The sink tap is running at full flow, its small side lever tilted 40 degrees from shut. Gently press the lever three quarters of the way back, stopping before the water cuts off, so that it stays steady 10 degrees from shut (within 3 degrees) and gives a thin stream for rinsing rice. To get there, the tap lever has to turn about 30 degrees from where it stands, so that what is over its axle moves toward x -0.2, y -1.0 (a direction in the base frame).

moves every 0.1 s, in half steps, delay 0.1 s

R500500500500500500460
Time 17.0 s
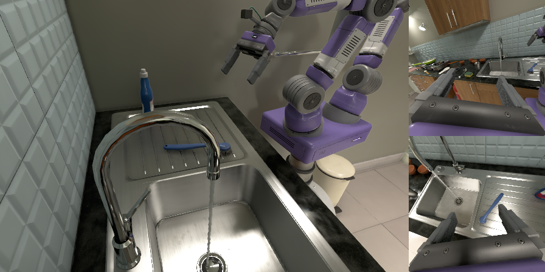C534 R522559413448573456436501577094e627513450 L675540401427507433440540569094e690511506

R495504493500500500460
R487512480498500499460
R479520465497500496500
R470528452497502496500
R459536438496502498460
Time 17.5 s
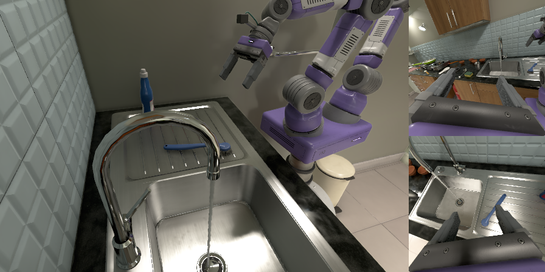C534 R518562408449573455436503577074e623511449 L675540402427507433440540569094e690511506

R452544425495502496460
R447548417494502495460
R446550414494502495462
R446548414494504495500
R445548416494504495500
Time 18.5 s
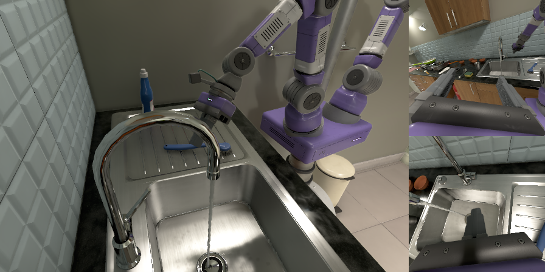C534 R490588363454574451441516579000e574507430 L675540401427507433440540569094e690511506

R475520461496502498500
R488508479
R492506485
R489508486498500499500
R489508486
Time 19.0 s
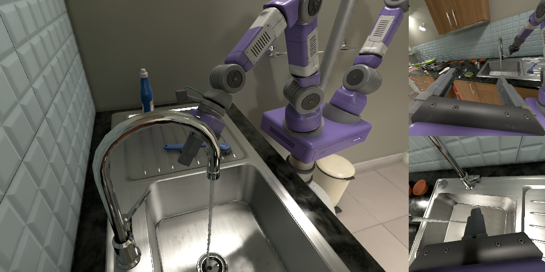C534 R485593354455574450442519579000e561512426 L675540401427507433440540569094e690511506

R489508486498502499500
R490508484
R492510485e489508486
R492510485e494508481
R493508483501500498500e494510479
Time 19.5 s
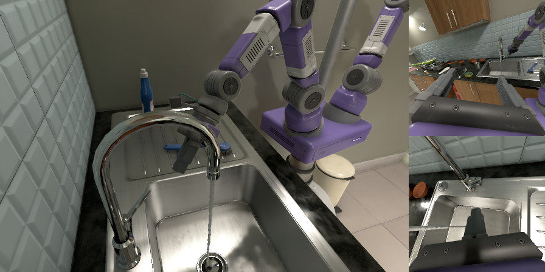C534 R482595351455573449442520579000e556514425 L675540401427507433440540569094e690511506

R486514473499500497500e486516473
R474524458
R468528456496502498500
R475524461
R484514474498502499500
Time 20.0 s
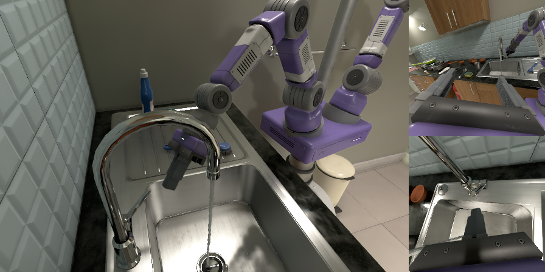C534 R476601341456574448444523579000e551520416 L675540401427507433440540569094e690511506

hold
hold
hold
R500500500
hold
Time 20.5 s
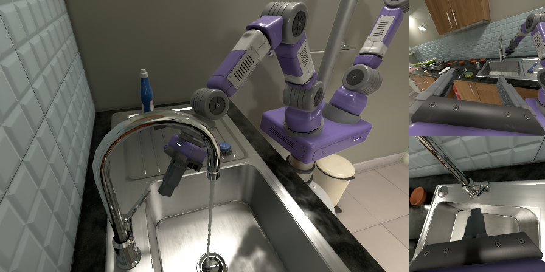C534 R475602339456573448444523580000e549522414 L675540401427507433440540569094e690511506

R496500498e502502492
R492502498e501504489
R487502496e494508490
R479502497e491512491
R478498496e492512489
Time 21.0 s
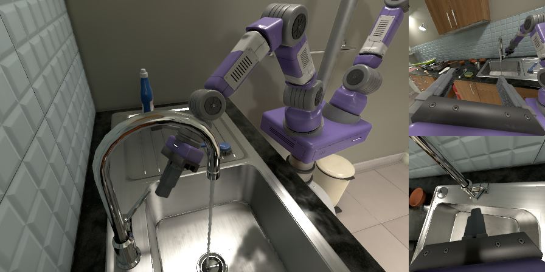C534 R473602338456573448444523580000e549523412 L675540401427507433440540569094e690511506

R478494494e493510488
R480490495e494508488
R482488496e498508490
R477484493
R475484492
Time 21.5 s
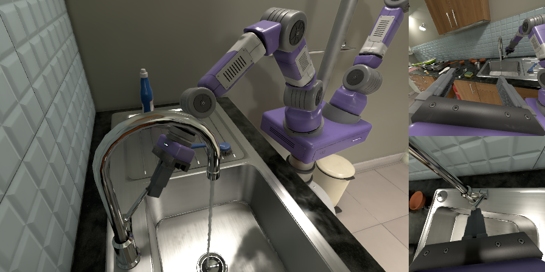C534 R468600337457574448444523580000e547526409 L676540402427507432440540569094e690511506

R475486492
R475488492
R473488491
R473490491
R475492492
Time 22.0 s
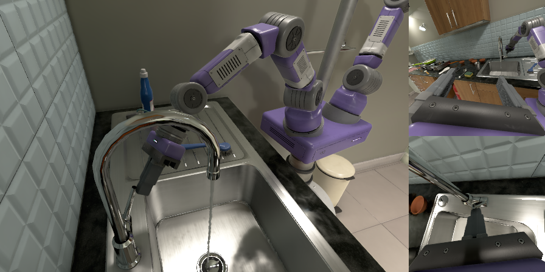C534 R463597336457574448444523580000e546528407 L676540402427507433440540569094e690511506

R478496494
R483496494
R485498495
hold
hold
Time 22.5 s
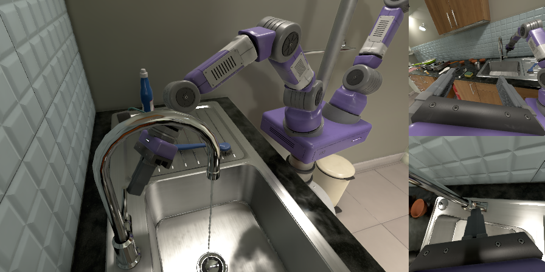C534 R459596335457574448444523580000e544531405 L676540402427507433440540569094e690511506

hold
hold
hold
hold
R503500504
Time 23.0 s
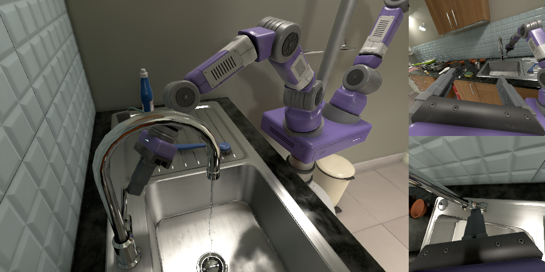C534 R459596335457574448444523580000e544531405 L676540402427507433440540569094e690511506

R511500510500500500500
R522496519
R526488528500500500540
R525484541500500500540
R519480552500500500540
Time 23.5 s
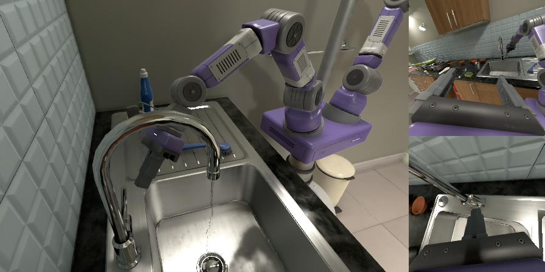C534 R464594340457574448444523580000e546526409 L675540401427507433440540569094e690511506

R511474559500500500540
R505472558500500500540
R501478545500500500540
R499484530501500498540
R498492517501500498540
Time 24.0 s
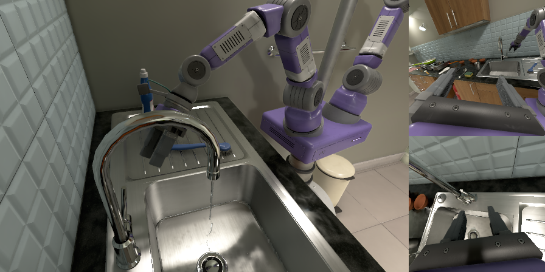C534 R466588354456573448444523580064e552518420 L675540401427507433440540569094e690511506

R499498506500500500530
hold
hold
hold
hold
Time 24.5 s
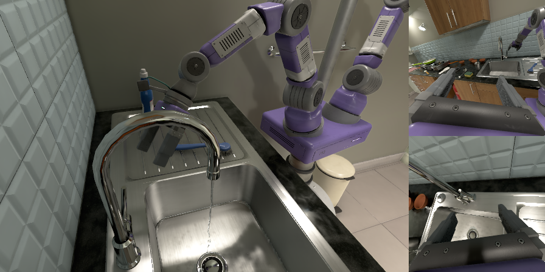C534 R465587355456573448444523580094e552518420 L675540401427507433440540569094e690511506

hold
hold
hold
hold
hold
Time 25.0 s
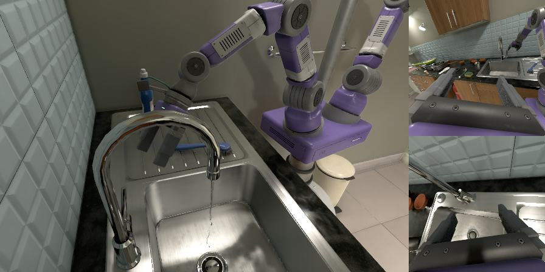C534 R466587355456573448444523580094e552518420 L675540401427507433440540569094e690511506

hold
hold
hold
hold
hold
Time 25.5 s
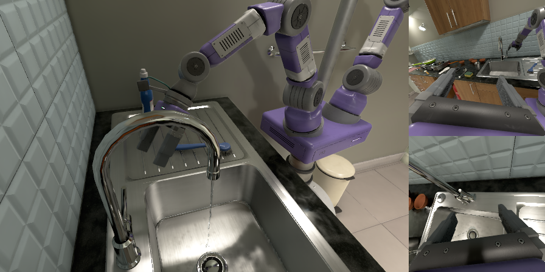C534 R466587355456573448444523580094e552518420 L675540401427507433440540569094e690511506

hold
hold
hold
hold
hold
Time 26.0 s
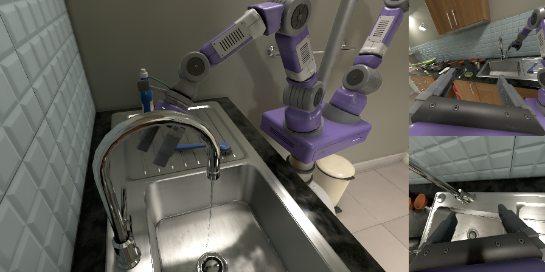C534 R466587355456573448444523580094e552518420 L675540401427507433440540569094e690511506

hold
hold
hold
hold
hold
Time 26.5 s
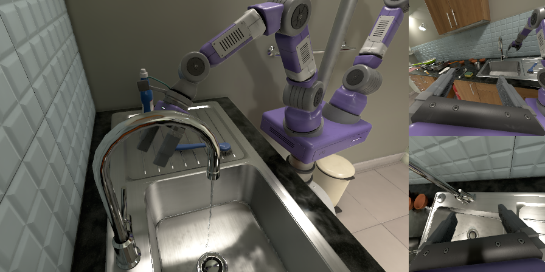C534 R466587355456573448444523580094e552518420 L675540401427507433440540569094e690511506

hold
hold
hold
hold
hold
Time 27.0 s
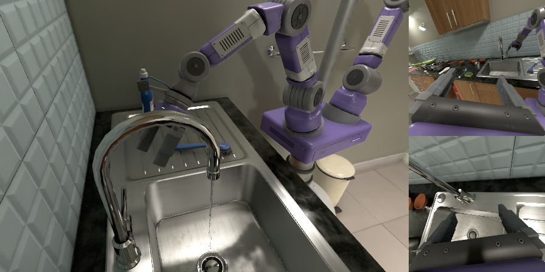C534 R466587355456573448444523580094e552518420 L675540401427507433440540569094e690511506

done
